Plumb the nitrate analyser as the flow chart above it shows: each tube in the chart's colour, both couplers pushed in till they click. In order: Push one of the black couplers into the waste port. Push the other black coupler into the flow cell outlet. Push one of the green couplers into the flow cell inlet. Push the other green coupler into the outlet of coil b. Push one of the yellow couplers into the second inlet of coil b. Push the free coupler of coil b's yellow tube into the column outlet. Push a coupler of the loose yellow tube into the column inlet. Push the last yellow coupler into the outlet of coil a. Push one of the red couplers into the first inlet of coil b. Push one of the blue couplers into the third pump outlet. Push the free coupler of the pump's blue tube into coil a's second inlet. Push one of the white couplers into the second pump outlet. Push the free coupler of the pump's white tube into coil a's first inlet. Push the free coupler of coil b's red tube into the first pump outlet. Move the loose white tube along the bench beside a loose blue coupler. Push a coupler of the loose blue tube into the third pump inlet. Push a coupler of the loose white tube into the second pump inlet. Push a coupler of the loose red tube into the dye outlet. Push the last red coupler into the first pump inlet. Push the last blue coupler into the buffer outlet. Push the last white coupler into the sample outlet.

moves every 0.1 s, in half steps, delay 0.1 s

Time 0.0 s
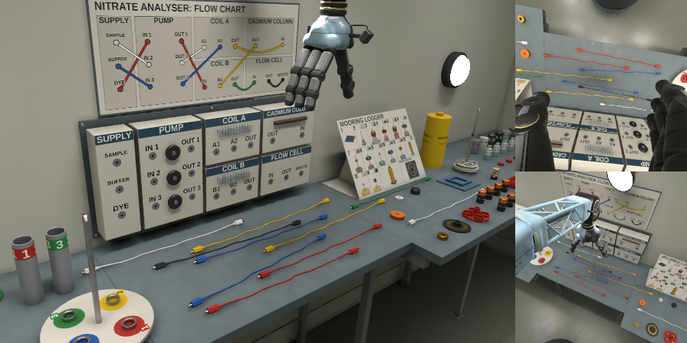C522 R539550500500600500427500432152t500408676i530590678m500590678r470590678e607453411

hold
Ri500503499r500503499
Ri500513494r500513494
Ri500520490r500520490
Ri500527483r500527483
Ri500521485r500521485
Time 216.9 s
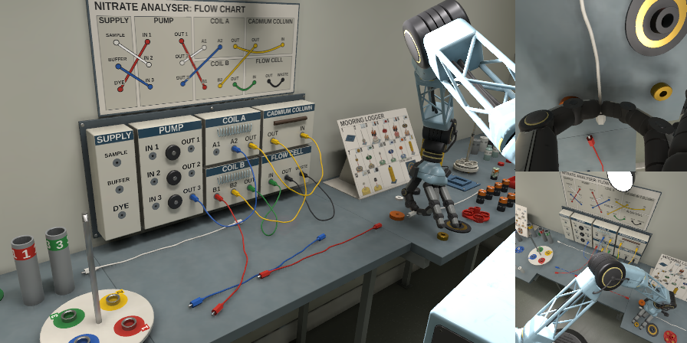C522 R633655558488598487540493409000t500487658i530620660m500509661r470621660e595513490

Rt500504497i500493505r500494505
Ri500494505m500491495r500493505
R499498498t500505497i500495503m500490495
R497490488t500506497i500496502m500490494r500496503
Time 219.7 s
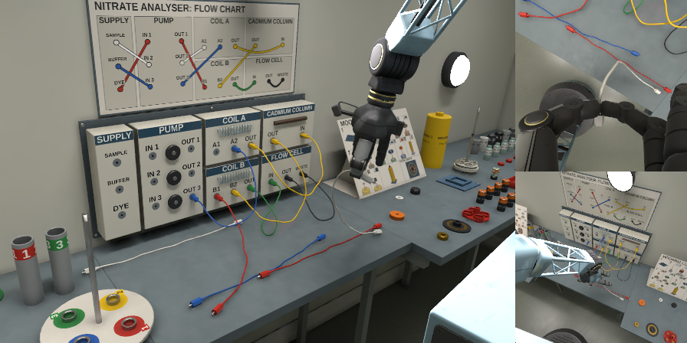C522 R557593486485599506530499595000t500487658i530614666m500508660r470618663e600443404

R412456448515424495500i500503498m500486492r500496503
R411456451517424494500t500509495m500486491r500495504
R409454452517424494500m500485490
R407456452517426494500t500510494m500484490r500496502
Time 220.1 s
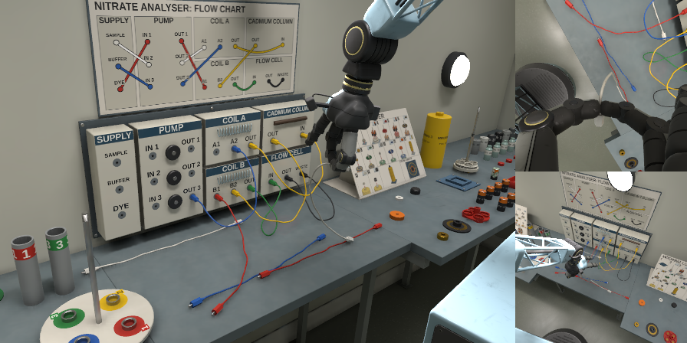C522 R538584475485598510475486596000t500488658i530617664m500507660r470614666e602441396

R406456458517426494500t500508495m500486492r500498501
R403458461516428492500t500506496m500490494
R403464472516428492500t500504498i500501499m500494497r500502499
R403478501516430492500t500503498i500502498r500504497
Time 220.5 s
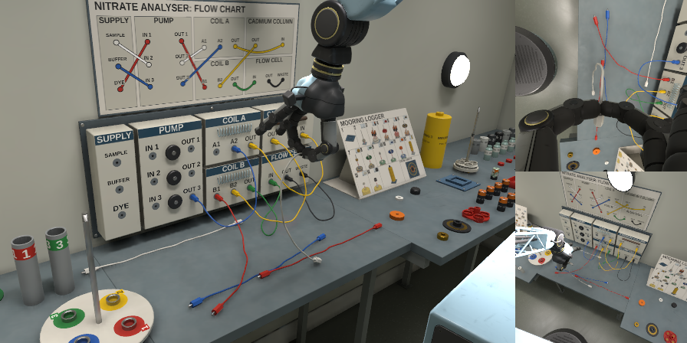C522 R519575466484598514429479568000t500487658i530617663m500507660r470611667e600441393

R410494530515432491500r500505497
R429520561517434490500i500499500r500504497
R449540581518434492500
R456554586516436492500
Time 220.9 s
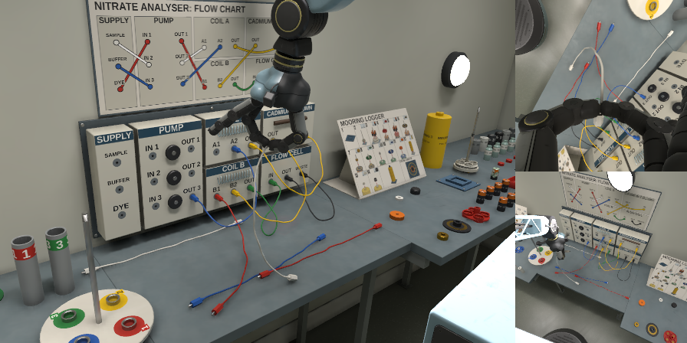C522 R502576473483597517405480523000t500487658i530617663m500508661r470616664e589445405

R455558585515440491500
R449562581515444491500
R448562577515446491500
R448564577515448491500
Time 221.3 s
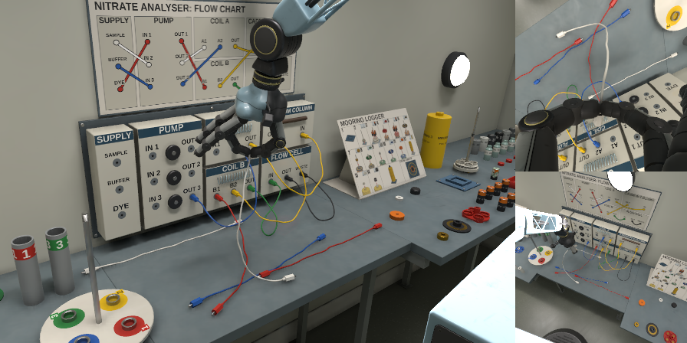C522 R492588490482597519403486479000t500487658i530617663m500508661r470617663e577454422

R446566574515450491500i500501500r500501499
R442566571515454491500
R442564571515458493500
R442566571509470496500
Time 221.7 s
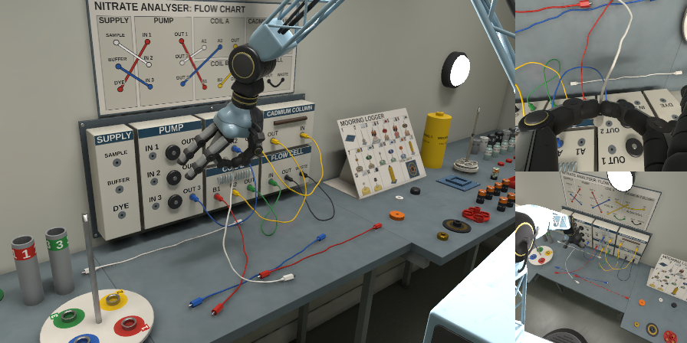C522 R480601505482596522416497446000t500487658i530618663m500507661r470617663e566466438

R444566570505484497500
R446564565
R451554556
R470534536
